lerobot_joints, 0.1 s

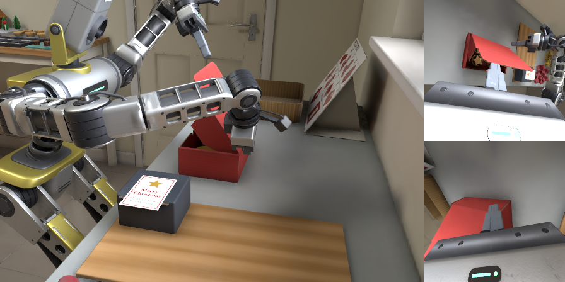R joints 100 24 -88 57 -58 83 -152, 568 -77 101, -2 54 -84, 11 -84 -54, 0. L joints 152 47 -107 112 119 -71 73, 396 115 280, 53 -33 -78, 1 -92 40, 0. Torso joints 221. Base. Camera 731 -891 480, -27 87 -40, 95 31 2
{"right_j1.pos": 99.9, "right_j2.pos": 24.4, "right_j3.pos": -87.5, "right_j4.pos": 57.0, "right_j5.pos": -58.3, "right_j6.pos": 83.2, "right_j7.pos": -152.4, "right_grip.pos": 0, "left_j1.pos": 152.1, "left_j2.pos": 47.5, "left_j3.pos": -106.5, "left_j4.pos": 112.2, "left_j5.pos": 118.8, "left_j6.pos": -70.6, "left_j7.pos": 72.8, "left_grip.pos": 0, "t1.pos": 221.2, "forward.pos": 0.0, "left.pos": 0.0, "turn_left.pos": 0.0}

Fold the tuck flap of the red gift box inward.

{"right_j1.pos": 98.7, "right_j2.pos": 21.7, "right_j3.pos": -88.2, "right_j4.pos": 58.5, "right_j5.pos": -58.9, "right_j6.pos": 80.0, "right_j7.pos": -149.4, "right_grip.pos": 0, "left_j1.pos": 151.4, "left_j2.pos": 37.5, "left_j3.pos": -103.3, "left_j4.pos": 111.8, "left_j5.pos": 112.0, "left_j6.pos": -68.9, "left_j7.pos": 85.0, "left_grip.pos": 0, "t1.pos": 221.4, "forward.pos": 0.0, "left.pos": 0.0, "turn_left.pos": 0.0}
